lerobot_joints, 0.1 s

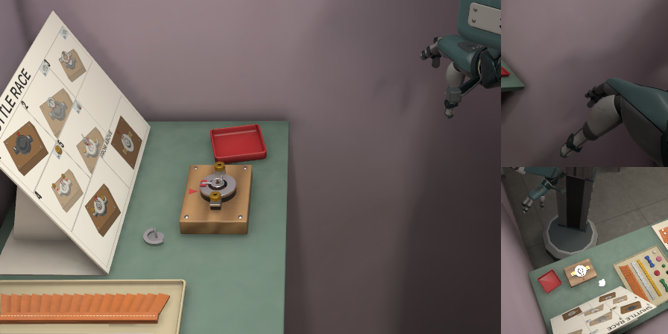R joints 32 97 133 -115 3, 309 -137 178, 42 -23 -88, 72 -51 47, 92, tips 15 -12 123, 19 106 124, 4 86 123. Torso joints 937. Base. Camera -212 913 861, 54 -59 -60, -75 -65 -4
{"j1.pos": 32.3, "j2.pos": 96.7, "j3.pos": 133.3, "j4.pos": -115.2, "j5.pos": 3.1, "grip.pos": 96, "thumb_x.pos": 15.1, "thumb_y.pos": -12.0, "thumb_z.pos": 123.1, "index_x.pos": 19.4, "index_y.pos": 105.5, "index_z.pos": 124.2, "middle_x.pos": 3.9, "middle_y.pos": 85.5, "middle_z.pos": 123.1, "t1.pos": 936.7, "forward.pos": 0.0, "left.pos": 0.0, "turn_left.pos": 0.0}

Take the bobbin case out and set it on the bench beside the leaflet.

{"j1.pos": 32.3, "j2.pos": 96.7, "j3.pos": 133.3, "j4.pos": -115.3, "j5.pos": 3.1, "grip.pos": 74, "thumb_x.pos": 15.0, "thumb_y.pos": -12.0, "thumb_z.pos": 123.1, "index_x.pos": 15.9, "index_y.pos": 105.6, "index_z.pos": 124.2, "middle_x.pos": 5.9, "middle_y.pos": 42.5, "middle_z.pos": 79.1, "t1.pos": 936.7, "forward.pos": -0.1, "left.pos": 0.0, "turn_left.pos": 0.0}
